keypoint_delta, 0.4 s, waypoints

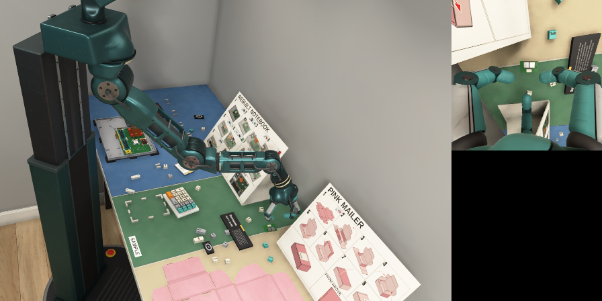R 336 1060 1024, 0 100 0, -97 0 24, 46, tips 0 -31 136, 27 16 137, -27 16 136. Base. Camera 1139, 8 61 79, 99 -14 0

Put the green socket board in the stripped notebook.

R498540502495500501504500499t500501501i500500500m500500501 B500500500
